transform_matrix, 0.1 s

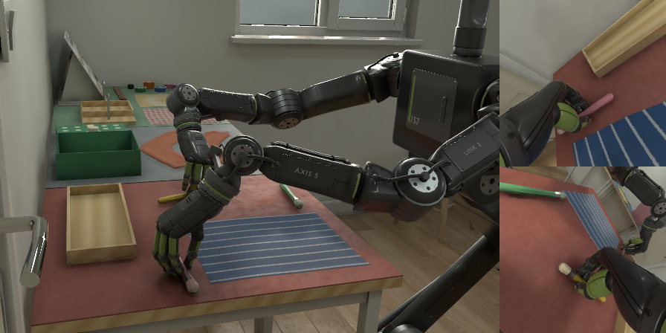R 599 -151 17, 16 5 -99, -32 95 -1, 9, tips 15 33 125, 21 57 126, 4 57 125, -13 53 122, -28 53 110. L 710 186 15, 0 0 -100, -100 -3 0, 10, tips 15 -33 125, 21 -57 126, 4 -58 125, -13 -56 122, -27 -54 110. Base. Camera 874 1030 476, -31 -90 -31, -95 31 4
right matrix: -0.936 -0.316 0.157 0.599 -0.312 0.949 0.045 -0.151 -0.163 -0.007 -0.987 0.017; gripper: 0.009; thumb: 0.015 0.033 0.125; index: 0.021 0.057 0.126; middle: 0.004 0.057 0.125; ring: -0.013 0.053 0.122; little: -0.028 0.053 0.110
left matrix: 0.033 -0.999 -0.001 0.710 -0.999 -0.033 -0.005 0.186 0.004 0.001 -1.000 0.015; gripper: 0.010; thumb: 0.015 -0.033 0.125; index: 0.021 -0.057 0.126; middle: 0.004 -0.058 0.125; ring: -0.013 -0.056 0.122; little: -0.027 -0.054 0.110
base: 0.000 0.000 0.000

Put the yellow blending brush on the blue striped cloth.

right matrix: -0.936 -0.315 0.156 0.600 -0.312 0.949 0.043 -0.152 -0.162 -0.008 -0.987 0.016; gripper: 0.000; thumb: 0.016 0.050 0.120; index: 0.020 0.047 0.123; middle: 0.004 0.055 0.124; ring: -0.013 0.050 0.121
left matrix: 0.033 -0.999 -0.003 0.710 -0.999 -0.033 -0.004 0.186 0.004 0.003 -1.000 0.013; gripper: 0.000; thumb: 0.016 -0.050 0.119; index: 0.020 -0.049 0.123; middle: 0.004 -0.055 0.124; ring: -0.013 -0.054 0.121
